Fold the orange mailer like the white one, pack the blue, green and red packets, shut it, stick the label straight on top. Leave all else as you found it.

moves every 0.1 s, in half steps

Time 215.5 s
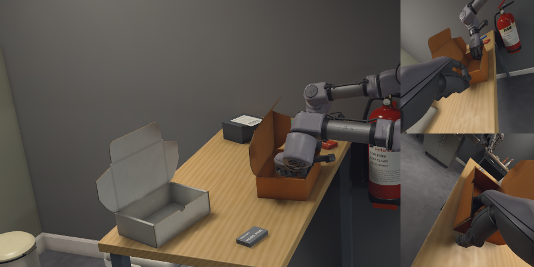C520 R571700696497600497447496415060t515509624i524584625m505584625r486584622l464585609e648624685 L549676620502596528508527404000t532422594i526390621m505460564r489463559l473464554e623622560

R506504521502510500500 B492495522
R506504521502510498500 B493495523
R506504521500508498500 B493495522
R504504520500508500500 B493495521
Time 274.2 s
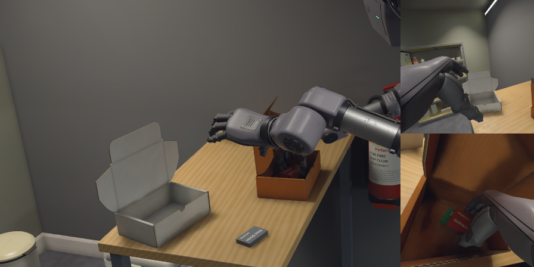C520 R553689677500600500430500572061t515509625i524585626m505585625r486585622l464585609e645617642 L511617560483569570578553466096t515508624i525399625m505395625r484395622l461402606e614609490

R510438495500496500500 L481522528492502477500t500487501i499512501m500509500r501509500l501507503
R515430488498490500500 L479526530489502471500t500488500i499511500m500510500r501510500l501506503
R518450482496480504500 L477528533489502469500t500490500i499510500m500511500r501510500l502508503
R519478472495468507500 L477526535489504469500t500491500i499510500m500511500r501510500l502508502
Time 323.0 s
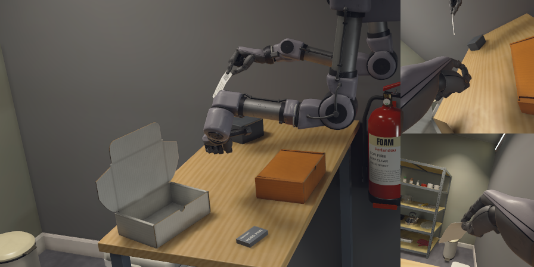C520 R512629758426565485436436542000t514540623i521549625m505545563r488543556l472540551e635624719 L501673667505597522513521403000t532422594i526390621m505460564r489462559l473464554e577624616

R476526444498460504500
R476528442501460506500
R478528442501462506500
R478528444499462506500
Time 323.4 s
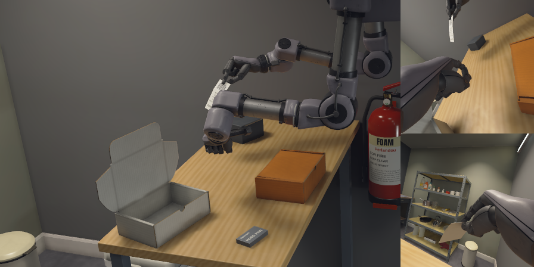C520 R507634745430562464429433523000t514540623i521549625m505545563r488543556l472540551e632624727 L501673667505597522513521403000t532422594i526390621m505460564r489462559l473464554e577624616

R478528444499460506500
R478526446499460506500
R478522448499462506500
R479518450499462506500
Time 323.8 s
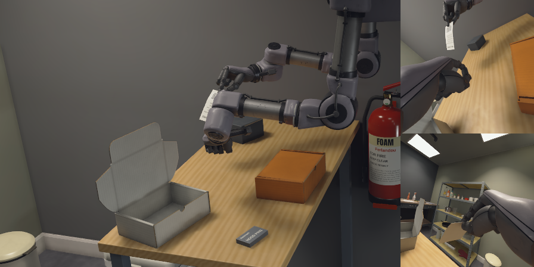C520 R502639732439558445430429503000t514540623i521549625m505545563r488543556l472540551e624624732 L501673667504597522513521403000t532422594i526390621m505460564r489462559l473464554e577624616

R481514452498462504500
R484512459498468504500
R487510469498474502500
R494506483498484500500
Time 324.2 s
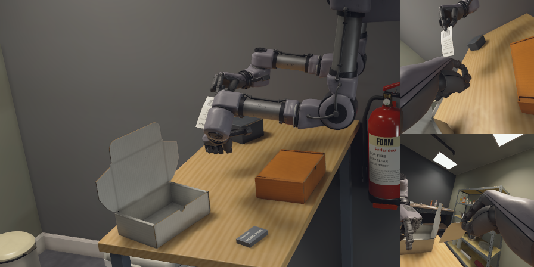C520 R499641722452555432434426487000t514540623i521549625m505545563r488543556l472540551e612624734 L501673667504597522513521403000t532422594i526390621m505460564r489462559l473464554e577624616

hold
hold
hold
hold
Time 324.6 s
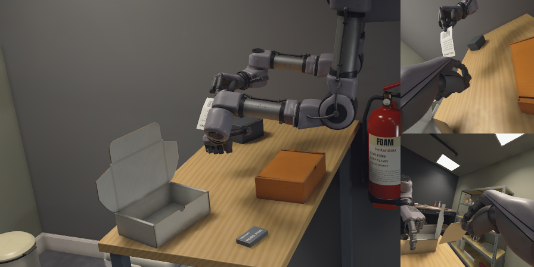C520 R499641721454554430434426486000t514540623i521549625m505545563r488543556l472540551e611623735 L501673667505597522513521403000t532422594i526390621m505460564r489462559l473464554e577624616

hold
B497500501
B489499503
B478498506
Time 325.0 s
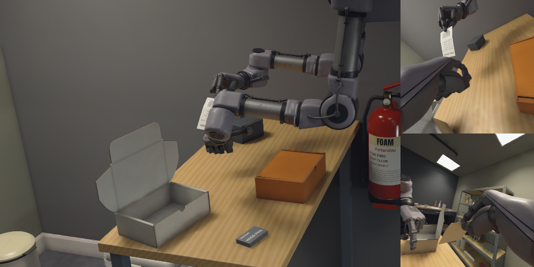C520 R500641720454554430434426486000t514540623i521549625m505545563r488543556l472540551e613623734 L502673667504597522514522403000t532422594i526390621m505460564r489462559l473464554e579624615

B465497509
B454497512
B445496515
B440496517
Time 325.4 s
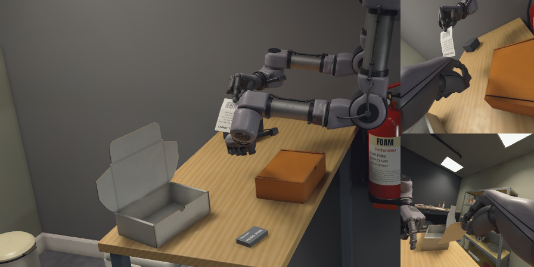C520 R516641712457555428435426483000t514540623i521549625m505545563r488543556l472540551e629623730 L521673658504597522517521404000t532422594i526390621m505460564r489462559l473464554e599624609

B438495517
B437495517
B438495517
B443495516
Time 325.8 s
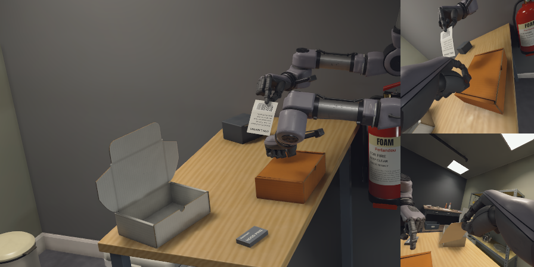C520 R541641700460555426436426480000t514540623i521549625m505545563r488543556l472540551e652623724 L549673647503597523522521405000t532422594i526390621m505460564r489462559l473464554e629624602

B451496514
B459497512
B471498508
B483499505
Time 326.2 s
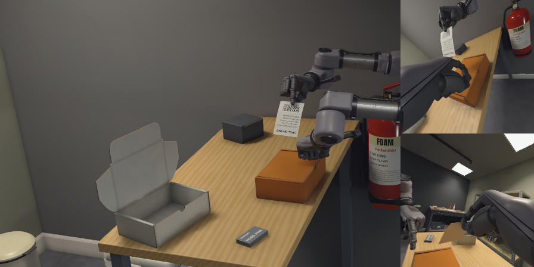C520 R559641693463555425436426478000t514540623i521549625m505545563r488543556l472540551e668623721 L568674640502597523526521406000t532422594i526390621m505460564r489462559l473464554e649624598

hold
hold
hold
hold
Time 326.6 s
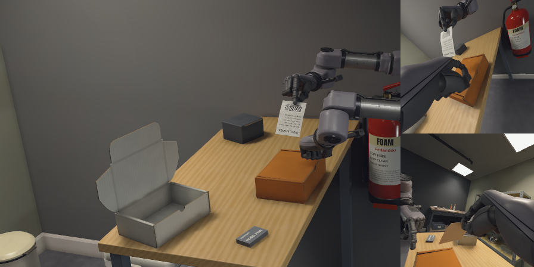C520 R559641692463555425437426477000t514540623i521549625m505545563r488543556l472540551e669623721 L568673639501597523526522406000t532422594i526390621m505460564r489462559l473464554e650624598

hold
hold
R493508487 L482500502498506500500
R485516471 L462502502496514502500
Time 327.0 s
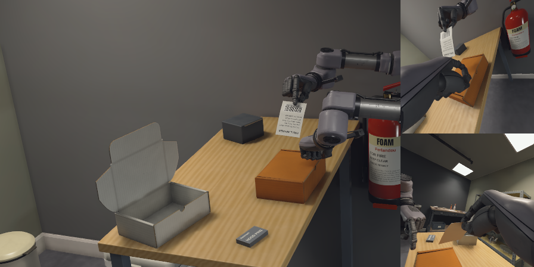C520 R559642691463555425437426477000t514540623i521549625m505545563r488543556l472540551e668623720 L568674639502597522524521405000t532422594i526390621m505460564r489462559l473464554e649624598

R473528449 L428500503494522505500
R467540431500502500500 L408502504495530507500
R462544426 L398502505493534507500
R467544433 L402502504493534507500
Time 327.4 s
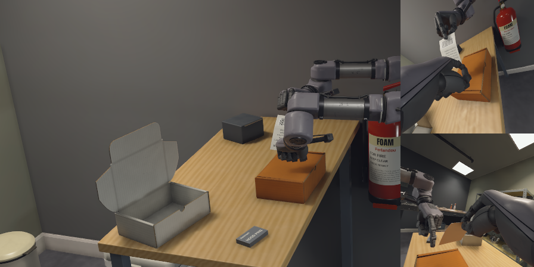C520 R552649678462554425437426478000t514540623i521549625m505545563r488543556l472540551e661622709 L549675640502598518503517402000t532422594i526390621m505460564r489462559l473464554e624617603

R480546462 L422500508494526505500
R495548490 L450500503494516503500
R509548513 L480502502496508502500
R512544523
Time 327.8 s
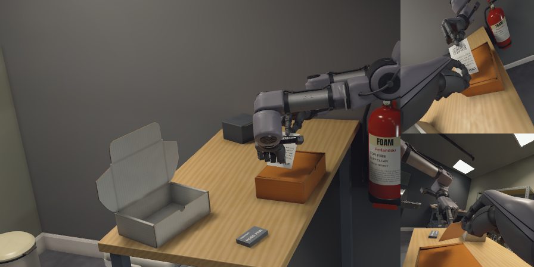C520 R550660674462554425436426478000t514540623i521549625m505545563r488543556l472540551e655620709 L537674641502599514488514402000t532422594i526390621m505460564r489462559l473464554e606605608

R513540527 L502502500500500500500
R515540529502500500500 L502502500
R513536529504502498500
R513538529506500497500t503509497
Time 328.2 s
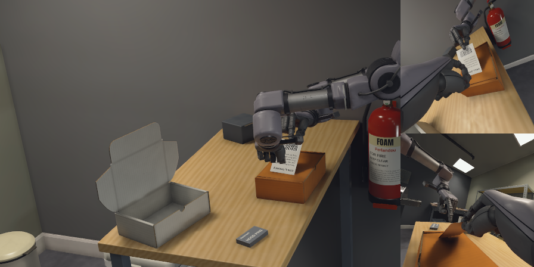C520 R553668680462556426436427478000t514540623i521549625m505545563r488543556l472540551e654620715 L537674641502599514488514402000t532422594i526390621m505460564r489462559l473464554e606605608

R513540525506500497500
R510542521508500497500
R508536515508500495500
R505530510506500495500
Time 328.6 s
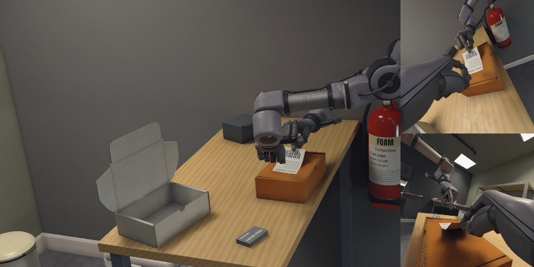C520 R555677685464560429434429474000t515540623i521549625m505545563r488543556l472540551e651619718 L537675641502599514488514402000t532422594i526390621m505460564r489462559l473464554e606605608

R503520506504500498500
R500506502
hold
hold
